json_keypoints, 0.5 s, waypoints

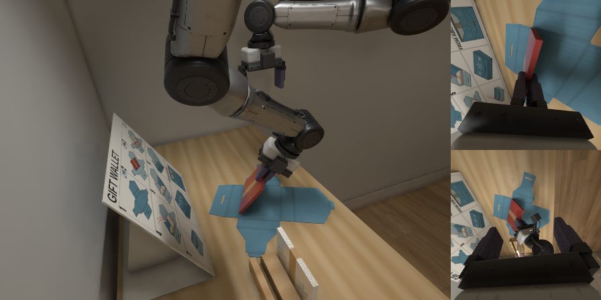R 510 70 301, 0 0 -100, 0 -100 0, 94. L 395 128 90, 28 51 -81, -39 -71 -58, 7. Base. Camera -153 372 516, 84 -23 -49, -31 -95 -9
{"right": {"points": [510.1, 69.8, 421.2, 510.1, 126.8, 301.2, 510.1, 12.8, 301.3]}, "left": {"points": [360.4, 66.7, 187.6, 389.2, 118.2, 82.2, 399.9, 137.5, 98.1]}, "base": [0.0, 0.0, 0.000]}

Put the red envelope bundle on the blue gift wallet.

{"right": {"points": [510.0, 69.4, 420.9, 509.9, 126.5, 300.9, 510.0, 12.5, 300.9]}, "left": {"points": [339.8, 36.4, 142.4, 369.1, 88.5, 37.6, 379.2, 106.8, 52.7]}}
